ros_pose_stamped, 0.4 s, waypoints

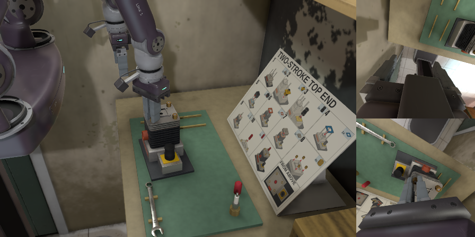R 370 19 175, 0 0 -100, -62 79 0, 12. L 302 267 220, 0 0 -100, 9 -100 0, 94. Base. Camera 291 -697 677, 17 80 -58, 98 -21 0
right_pose: {position: {x: 0.3696, y: 0.0188, z: 0.1749}, orientation: {x: -0.325, y: 0.946, z: 0.000, w: 0.000}}
right_gripper: {position: 0.0122}
left_pose: {position: {x: 0.3016, y: 0.2671, z: 0.2197}, orientation: {x: -0.999, y: -0.046, z: 0.000, w: 0.001}}
left_gripper: {position: 0.0940}
base: {forward: 0.0000, left: 0.0000, turn_left: 0.000}

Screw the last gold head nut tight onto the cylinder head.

right_pose: {position: {x: 0.3688, y: 0.0183, z: 0.1753}, orientation: {x: 0.134, y: 0.991, z: -0.001, w: 0.000}}
right_gripper: {position: 0.0073}
left_pose: {position: {x: 0.3010, y: 0.2667, z: 0.2200}, orientation: {x: -0.999, y: -0.052, z: 0.003, w: 0.003}}
base: {forward: 0.0004, left: 0.0004, turn_left: -0.001}
